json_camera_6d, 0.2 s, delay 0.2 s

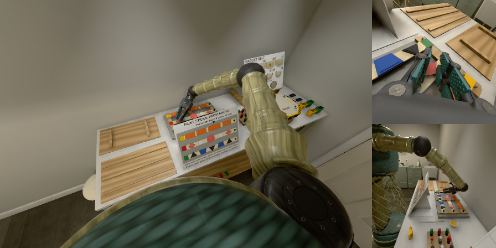R -52 -47 1003, -47 88 -9, -84 -42 36, 21. Base. Head -27 50. Camera 817, 0 -65 -76
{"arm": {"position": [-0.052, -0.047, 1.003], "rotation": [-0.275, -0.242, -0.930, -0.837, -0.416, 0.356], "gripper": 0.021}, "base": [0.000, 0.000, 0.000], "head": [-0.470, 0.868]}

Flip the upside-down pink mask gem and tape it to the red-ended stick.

{"arm": {"position": [-0.052, -0.058, 0.990], "rotation": [-0.276, -0.241, -0.930, -0.838, -0.414, 0.356], "gripper": 0.020}, "base": [0.000, 0.000, 0.000], "head": [-0.470, 0.868]}
